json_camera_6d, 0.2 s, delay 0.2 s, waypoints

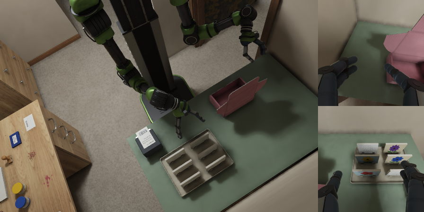R 165 111 1196, 48 83 29, -83 54 -16, 126, tips 0 -75 146, 12 74 147, -12 74 147. L 550 -280 1307, 54 81 22, -82 57 -10, 60, tips 0 39 145, 12 -38 146, -12 -38 146. Base. Camera 2189, -19 -43 -88
{"right": {"position": [0.165, 0.111, 1.196], "rotation": [0.287, 0.168, -0.943, -0.828, 0.539, -0.156], "gripper": 0.126, "thumb": [0.000, -0.075, 0.146], "index": [0.012, 0.074, 0.147], "middle": [-0.012, 0.074, 0.147]}, "left": {"position": [0.550, -0.280, 1.307], "rotation": [0.204, 0.122, -0.971, -0.816, 0.570, -0.099], "gripper": 0.060, "thumb": [0.000, 0.039, 0.145], "index": [0.012, -0.038, 0.146], "middle": [-0.012, -0.038, 0.146]}, "base": [0.000, 0.000, 0.000]}

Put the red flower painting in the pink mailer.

{"right": {"position": [0.170, 0.121, 1.216], "rotation": [0.286, 0.177, -0.942, -0.827, 0.542, -0.149], "gripper": 0.126, "thumb": [0.000, -0.075, 0.146], "index": [0.012, 0.074, 0.147], "middle": [-0.012, 0.074, 0.147]}, "left": {"position": [0.555, -0.269, 1.326], "rotation": [0.204, 0.123, -0.971, -0.816, 0.570, -0.100], "gripper": 0.060, "thumb": [0.000, 0.039, 0.145], "index": [0.012, -0.038, 0.146], "middle": [-0.012, -0.038, 0.146]}, "base": [0.000, 0.000, 0.000]}
